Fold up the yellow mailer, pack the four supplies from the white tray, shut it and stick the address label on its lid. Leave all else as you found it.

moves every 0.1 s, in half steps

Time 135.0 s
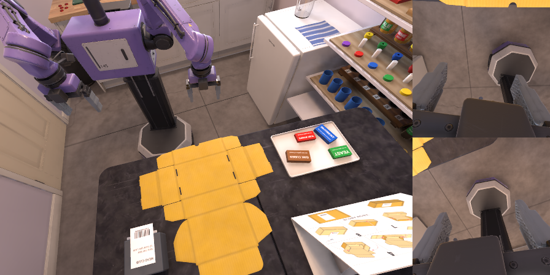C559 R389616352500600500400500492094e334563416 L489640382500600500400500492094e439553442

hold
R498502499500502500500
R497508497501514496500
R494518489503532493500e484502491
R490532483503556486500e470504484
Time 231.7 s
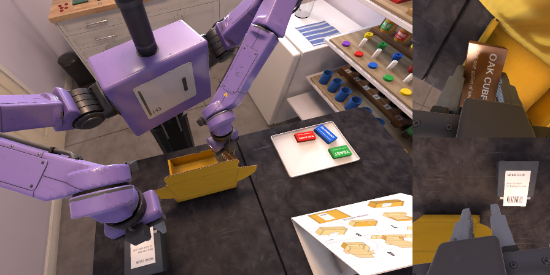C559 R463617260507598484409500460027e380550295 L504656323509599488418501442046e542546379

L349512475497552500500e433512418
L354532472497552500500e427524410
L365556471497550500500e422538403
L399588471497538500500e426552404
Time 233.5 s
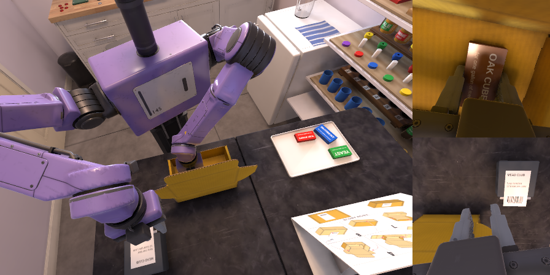C559 R463616260507598484409500460027e380550295 L475685315504598483403500476046e520566347

hold
hold
L502502501500498500514
hold
hold
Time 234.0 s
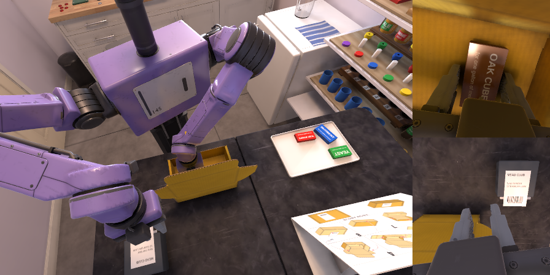C559 R463617260507598484409500460027e380550295 L475685315504598483403500476060e520566347

hold
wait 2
L500496500
L499478504
L498458506
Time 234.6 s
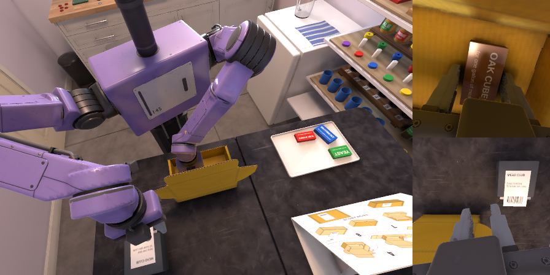C559 R463617260507598484409500460027e380550295 L475684315504598483403500476060e520565348

L497442510
L497432513e527464533
L505406519e540452552
L518386525e556444570
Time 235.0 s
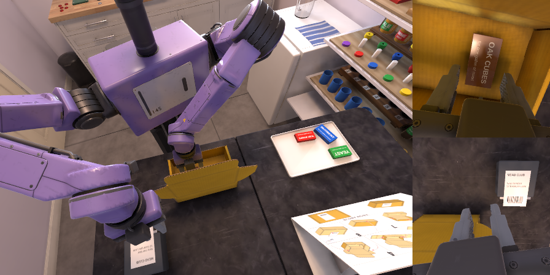C559 R463617260507598484409500460027e380550295 L475673317504598483403500476060e524558354

L557400535500496500500e573446587
L597432542503494500505e589464596
L632470548503492500500e601484600
L648492548503490500500e604500603
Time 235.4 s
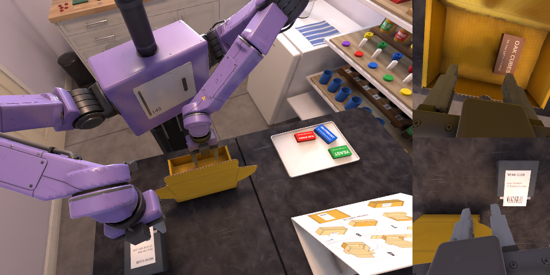C559 R463617260507598484409500460027e380550295 L492659324504598483404500473065e539551369

L653506547501490498500e603514607
L653510547501490498500
L650512548501492498500
L648510548501492498500e574538627
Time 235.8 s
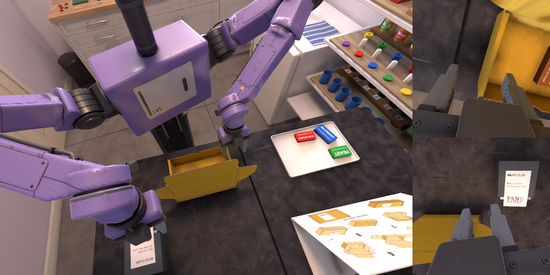C559 R463617260507598484409500460027e380550295 L515660330505599484405499468065e556554389

L649512546501490498500e565548630
L652512549501490498500e553556633
L655512549501490498500e539562631
L655512549501490498500e527566627
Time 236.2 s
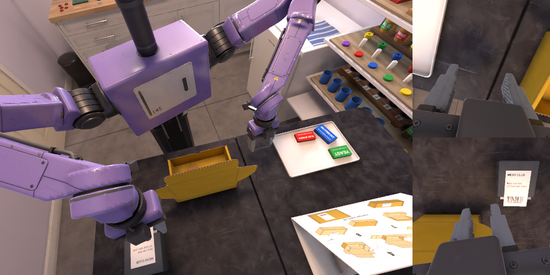C559 R463617260507598484409500460027e380550295 L544662338505598484407499463065e567563412

L652512546501490498500e517570613
L649512546503490497500e510572597
L650512545503490497500e503566583
L653512547503490497500e499562567
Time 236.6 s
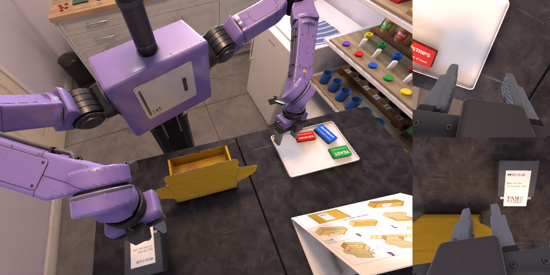C559 R463617260507598484409500460027e380550295 L570663345507598484409499458065e570576430

L656512547501490498500e498554553
L656512550501490498500e499548536
L655512549501490498500e501540524
L650512548501492498500e505534507
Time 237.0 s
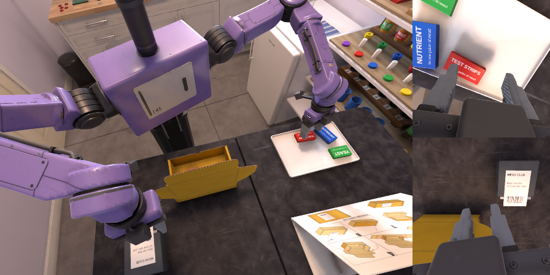C559 R463616260507598484409500460027e380550295 L596665353507598484412499453065e570585438

L650512548503492497500e508522494
L645510545503492497500e510508482
L605508533501492496500
L557504519
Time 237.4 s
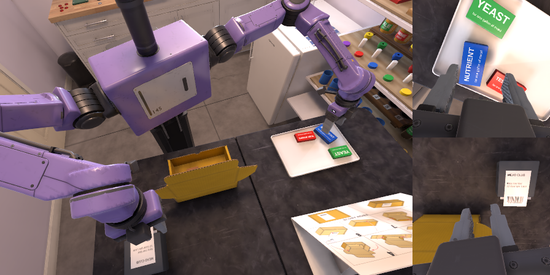C559 R463616260507598484409500460027e380550295 L617667359508599485414499449065e571588436

L519500508500498497500
L503498503
hold
L502504501500500500493
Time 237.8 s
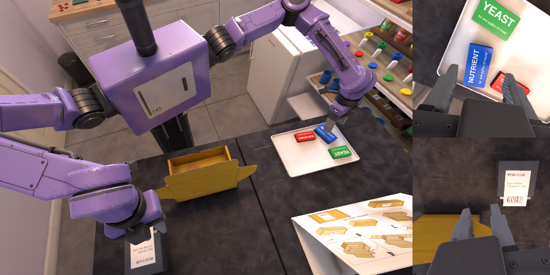C559 R463616260507598484409500460027e380550295 L618666359509598485414500449061e571588436

L502516510
L501530517500502500500
L501552514
L505564504
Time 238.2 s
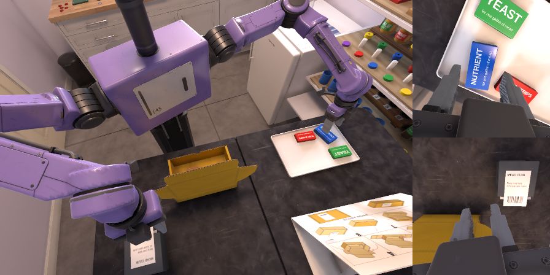C559 R463616261507598484409500460027e380550295 L619672361509598485414500450058e571590437

L505570494
L506566490
L505554491
L504538493
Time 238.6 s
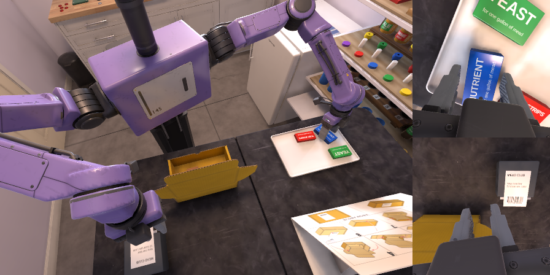C559 R463617260507598484409500460027e380550295 L620683360509599485414500450058e573589430

L503520497
L500508500500500500477
L500502500
hold
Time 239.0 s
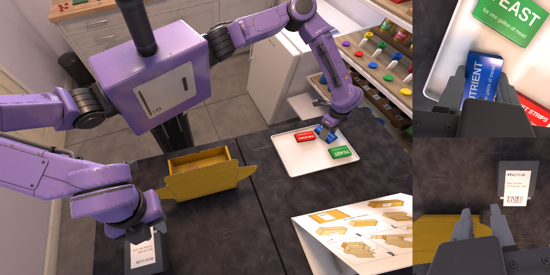C559 R463616260507598484409500460027e380550295 L620685360509599485414500450044e574589428

hold
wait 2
L499494502
L498464506e491506529
L494428510
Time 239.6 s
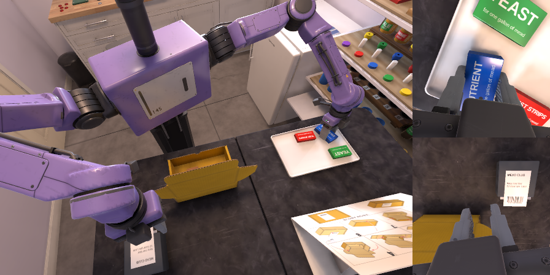C559 R463617260507599484409500460027e380550295 L620682360509599485414500450044e574589429

L491402514
L490398515
L491428511e485522540
L495462506e492518522
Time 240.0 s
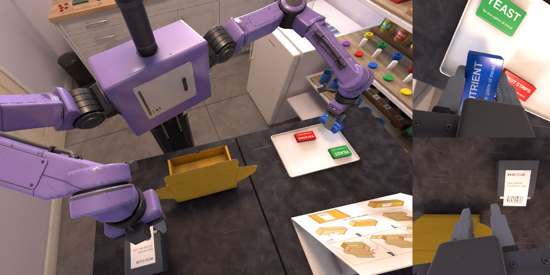C559 R463616261507598484409500460027e380550295 L618667362509598485414500450044e570592439

Le499506504
hold
L500500500
L491496495
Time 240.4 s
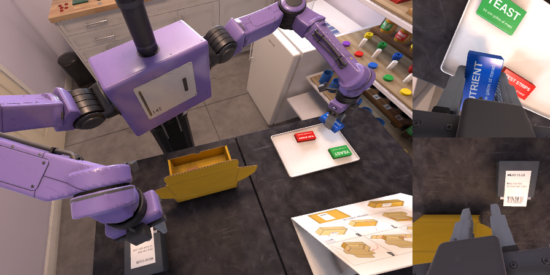C559 R463617260507598484409500460027e380550295 L618667362509599485414500450044e570593440

L456486471500504500500
L417474443500506500500e501472490
L387466423500508500500
L373464415500510500500
